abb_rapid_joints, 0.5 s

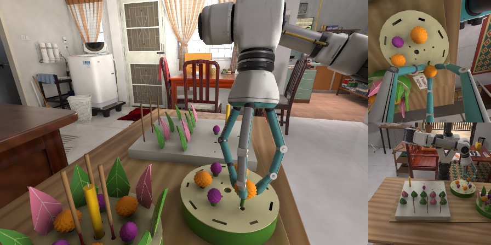R joints 123 18 -101 104 -70 64 126, 449 152 879, 0 30 -95, -72 66 21, 29, tips 0 -19 198, 18 11 199, -19 12 199. Torso joints 187. Camera 490 442 1105, 22 -91 -35, -97 -23 0
MoveAbsJ [123.3,17.5,-101.0,104.2,-69.7,63.9,126.5], vmax, fine, tool0;
g_MoveTo 28.9;
Set_thumb [0.0,-18.7,198.2];
Set_index [18.0,11.4,199.1];
Set_middle [-19.2,12.1,198.9];
Set_torso [187.4];

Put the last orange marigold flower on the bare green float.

MoveAbsJ [120.5,19.1,-101.3,104.4,-69.8,62.2,124.8], vmax, fine, tool0;
g_MoveTo 13.9;
Set_thumb [0.0,0.3,192.2];
Set_index [-11.0,-4.6,187.1];
Set_middle [8.9,-4.9,186.9];
